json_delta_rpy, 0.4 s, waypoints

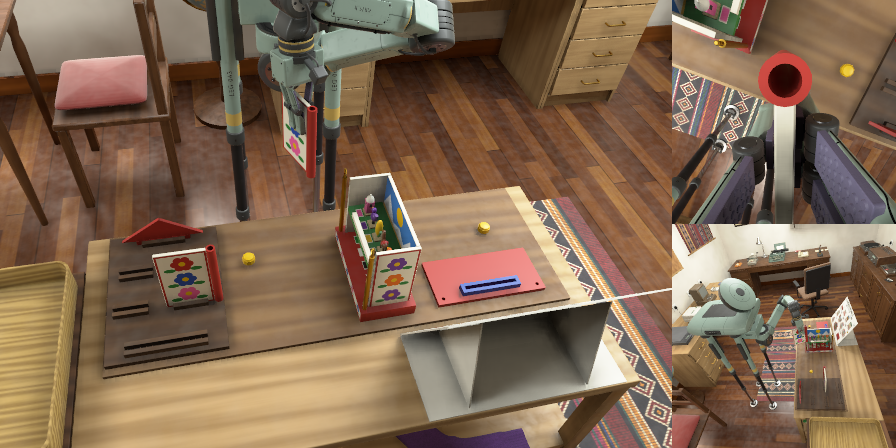R 537 3 1090, 12 5 -99, 42 -91 1, 7. Base. Camera 1439 -100 1782, -66 14 -74, 15 99 5

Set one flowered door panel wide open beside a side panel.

{"arm": {"position": {"x": -23.0, "y": 64.4, "z": -0.1}, "rotation": {"roll": 0.0, "pitch": 0.2, "yaw": -11.2}, "grip": 0.00}, "base": {"forward": 0.0, "left": 0.1, "turn_left": 0.0}}
